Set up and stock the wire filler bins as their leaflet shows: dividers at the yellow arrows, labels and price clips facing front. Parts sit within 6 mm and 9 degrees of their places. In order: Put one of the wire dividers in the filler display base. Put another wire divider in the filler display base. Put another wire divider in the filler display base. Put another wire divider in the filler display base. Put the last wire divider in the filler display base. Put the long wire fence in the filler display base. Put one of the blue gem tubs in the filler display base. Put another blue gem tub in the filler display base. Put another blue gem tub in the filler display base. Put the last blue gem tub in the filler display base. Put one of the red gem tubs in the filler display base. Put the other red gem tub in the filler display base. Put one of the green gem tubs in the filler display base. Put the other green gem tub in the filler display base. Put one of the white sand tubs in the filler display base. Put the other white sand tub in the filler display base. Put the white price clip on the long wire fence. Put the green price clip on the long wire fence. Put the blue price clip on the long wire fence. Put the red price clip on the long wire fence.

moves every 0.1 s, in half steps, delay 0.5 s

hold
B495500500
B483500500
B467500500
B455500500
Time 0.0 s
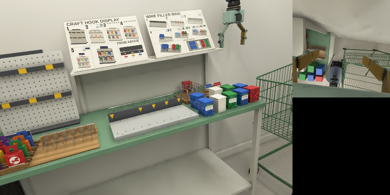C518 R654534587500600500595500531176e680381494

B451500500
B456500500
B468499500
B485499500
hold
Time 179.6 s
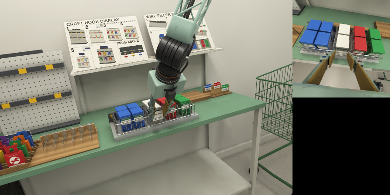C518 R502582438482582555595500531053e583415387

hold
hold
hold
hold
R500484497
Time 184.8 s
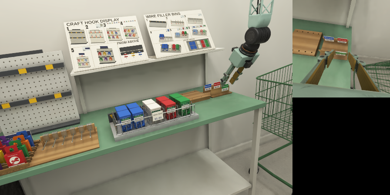C518 R623585534482582555595500531063e647399474

R500500500500500500481
hold
R500500500
hold
hold
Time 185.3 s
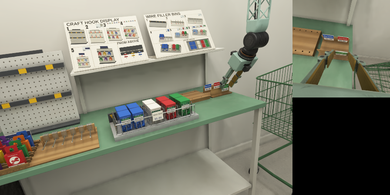C518 R622589534482582555595500531063e646402476

hold
R500488500
R500474500
R502462499
R500456497
R498436488
R490418477
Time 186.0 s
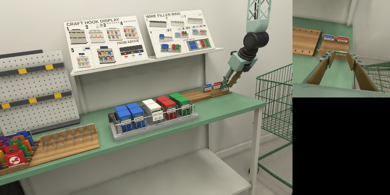C518 R623589534482582555595500531053e646402476

R463430447
R432458424
R411482410
R409490404
R407494405
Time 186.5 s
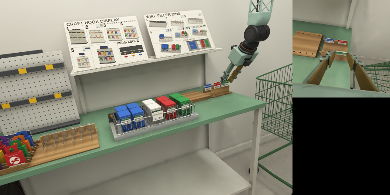C518 R622578533482582555595500531053e650393468

R407494405
R407494405
R405494407
R405494407
R408494407
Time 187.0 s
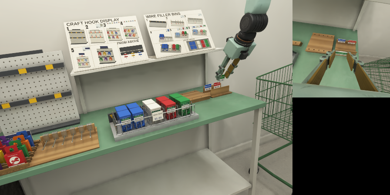C518 R606567515483581556595499530053e642384447

R408492407
R408492407
R407494405
R407494405
R408494407498496501500
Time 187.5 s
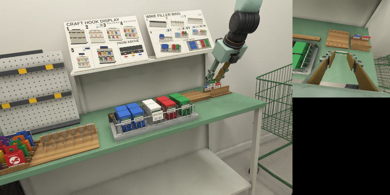C518 R583566490483581556595499530053e626384426

R411498410
R419522427
R435546450
R461562477
R486556496
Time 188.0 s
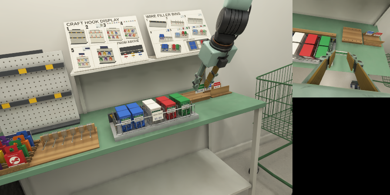C518 R559564466483581556595499530053e615385406

R498538504
R501524504
hold
hold
hold
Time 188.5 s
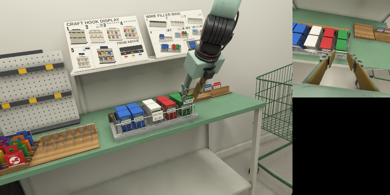C518 R541571449484582556595498530053e602394394

R499502508
R497504515
R496508514
R496512508
R498518501
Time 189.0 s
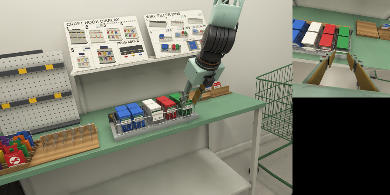C518 R541577449482582555595500531053e599398396

R502520499
R502518496
R502514496
hold
hold
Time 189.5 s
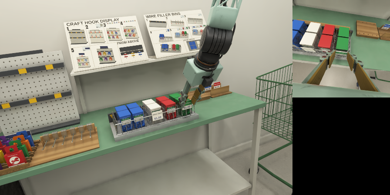C518 R540578452482582555595500531053e598399398

hold
hold
R500502500497500500510
hold
R500502500500500500500
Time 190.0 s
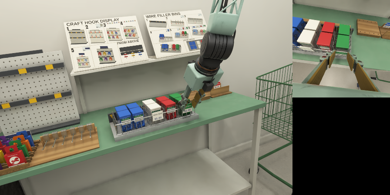C518 R540582451482581555595500531053e595402397

hold
hold
hold
R502484496
R502468493
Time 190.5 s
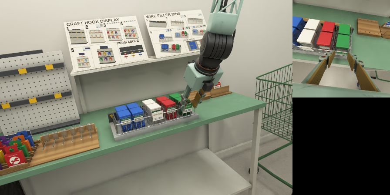C518 R540583451482582554595500531062e595402398

R504462492
R501466494
R501454494
R504436499
R520434522
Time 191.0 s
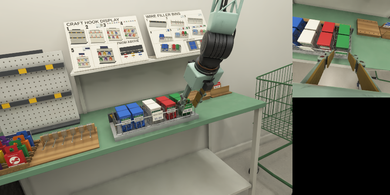C518 R540581451482582555595500531063e596402398

R539450553
R556478583
R564500600
R566514606500502500500
R569514606
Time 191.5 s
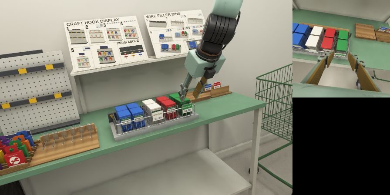C518 R541568449481582555595500532063e604393395

R569512606
R567514607
R567514607
R568514605
R568514605
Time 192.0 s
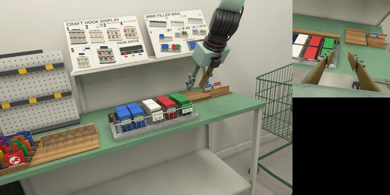C518 R556565472482582554595501531063e615387409

R569514606
R567514607
R567514607
R566512606
R565514604
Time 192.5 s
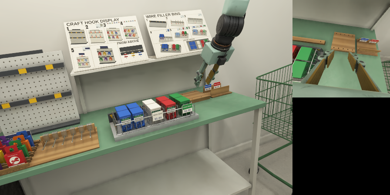C518 R574568500482582554595501531063e623388431

R560520601
R551530590
R528536564
R510538538
R496530518
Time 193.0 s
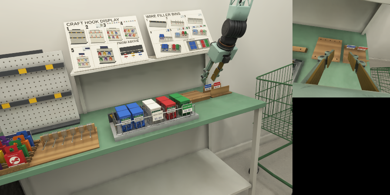C518 R593572530482582554595500531063e637392456

R497518510
R498508501
hold
hold
hold
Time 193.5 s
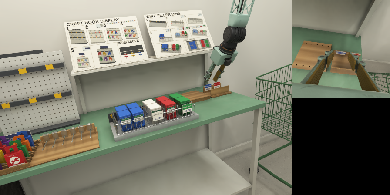C518 R600580545482582554595501531063e641398468

R495510504
R491522505
R492530506
R495528504
R497520502
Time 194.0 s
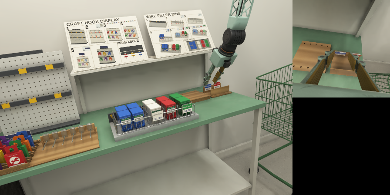C518 R600582546482582554595500531063e639401469

R498514501
hold
hold
R500500500
R498500501500500500481
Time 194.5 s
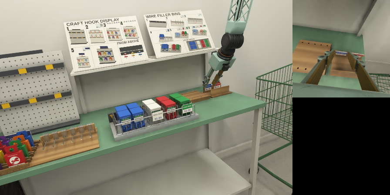C518 R598587547482582554595500531063e636405472

hold
R500500500
hold
hold
hold
R500488500
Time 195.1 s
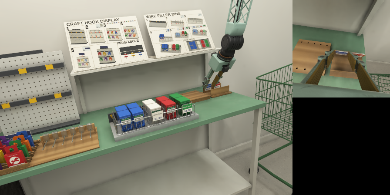C518 R598589547482582555595500531059e636407473

R500474500
R500462497
R499456496
R497436490
R488418479
R455428456
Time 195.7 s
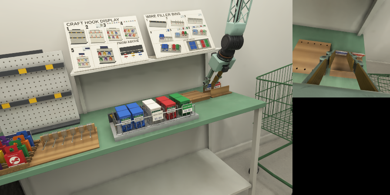C518 R598588547482582555595500531053e636406473

R419454437
R398480426
R392488422
R391490423
R392490422
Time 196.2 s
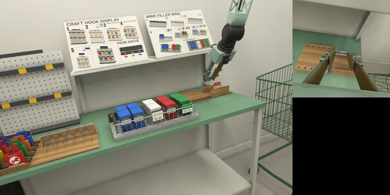C518 R597573545482582555595501531053e641395464

R392488422
R392488422
R392490422
R394490421
R399492417
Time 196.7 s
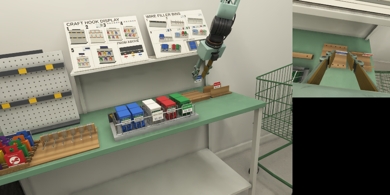C518 R573566526483582555595499530053e629392446

R400492413
R402494409
R405496407
R409498404
R415498402
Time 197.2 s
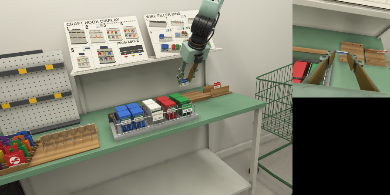C518 R546564506483582555595499530053e615394430

R415500399
R418502399
R416500398
R416502398
R416502398
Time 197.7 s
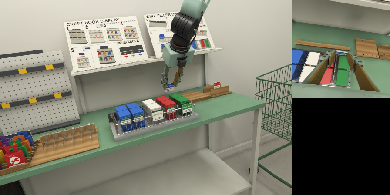C518 R521562482483582555595499530053e603399413

R416502398
R416500398500496503500
R419504401
R428528419
R440554443500498503500
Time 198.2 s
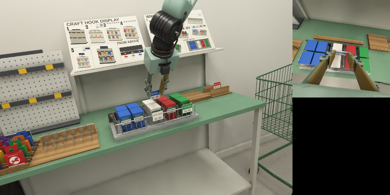C518 R497562453483582555595499530053e590407393

R465566475
R488558494
R501540504
R501524504
hold
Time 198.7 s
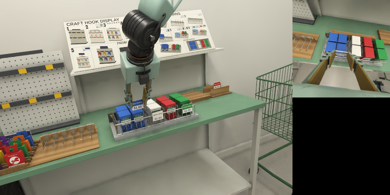C518 R479564430483582555595499531053e582417381

R501502502
R501502502
hold
hold
R498500507
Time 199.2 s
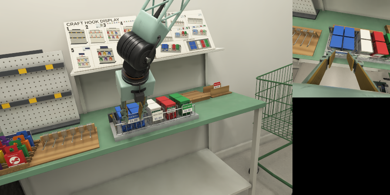C518 R474577427482582555595500532053e575426379

R496502514
R496508514
R496514508
R498518501
R502518499
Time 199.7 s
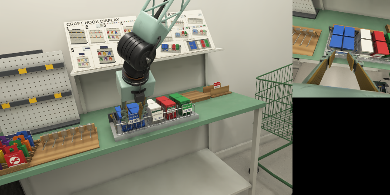C518 R474577427482582554595500532053e575426379

R502516496
R502512496
R500508497
hold
hold
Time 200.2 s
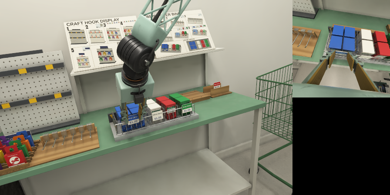C518 R474580430482582554595500531053e574429381

hold
R500502500500500500510
hold
hold
hold
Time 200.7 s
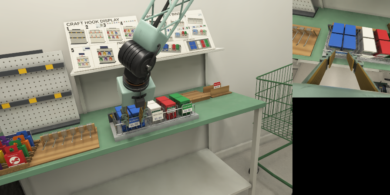C518 R474582429482582555595500532053e573430380

hold
hold
R500482497
R502466493
R504460492
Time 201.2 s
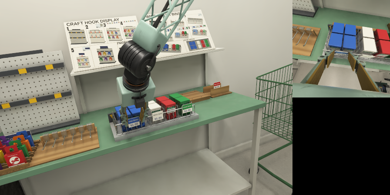C518 R474583429482582555595500532063e573430380

R502462493
R503450495
R509430498
R536434523
R565456550
R588480573
R597496581
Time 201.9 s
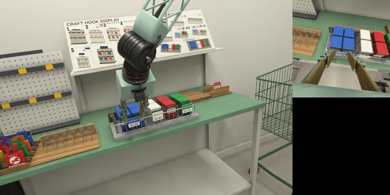C518 R474576428482582554595500532063e576425379

R600508587
R601510589
R601510586
R601508586
R603510584
